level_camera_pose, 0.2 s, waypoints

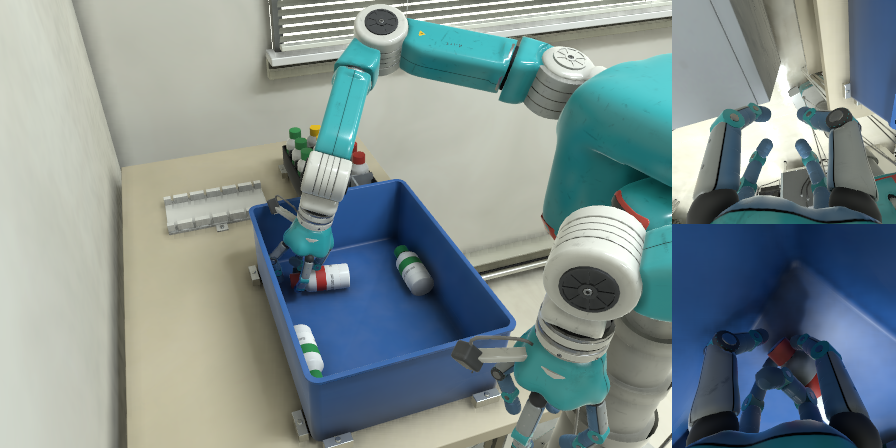R -73 659 715, -25 97 -4, 96 26 13, 1, tips 0 -31 123, 18 0 126, 0 -17 79, -18 0 126. L 202 493 319, 2 100 0, -72 1 69, 43, tips 0 28 123, 28 0 123, 0 -28 123, -28 0 123. Base. Camera 693, -1 60 80, 100 1 0
R482665429475597496596526513001t500500500i500500500m500500500r500500500 L551623330502600500428501569043t500500500i500500500m500500500r500500500 B500500500

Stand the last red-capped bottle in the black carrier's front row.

R483660429477597496596524513001i492500498r508500497 L551623330502600500428501569042
